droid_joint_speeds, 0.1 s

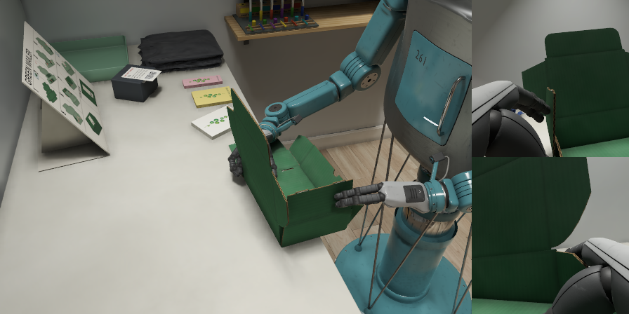R joints 11 15 -13 74 113 -38 -52, 494 -102 21, 16 87 -46, 92 4 40, 81, tips 30 0 125, 21 96 125, 4 95 125. L joints -36 9 -11 128 21 -6 14, 337 121 96, 56 -54 -63, -82 -25 -51, 95, tips 15 7 124, 21 -103 125, 4 -102 126. Torso joints 309. Base. Camera 735 675 722, -19 -76 -62, -97 25 -1

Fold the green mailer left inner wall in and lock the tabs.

[0.00, 0.00, 0.01, 0.00, 0.01, -0.01, -0.01, 0.14, 0.000, 0.000, 0.000, 0.000, 0.000, 0.000, 0.000, 0.000, 0.000, 0.25, 0.21, -0.18, -0.21, -0.20, 0.24, -0.21, 0.17, 0.000, -0.055, 0.002, 0.001, 0.052, 0.003, 0.000, 0.042, 0.007, 0.000, 0.000, 0.000, 0.00]
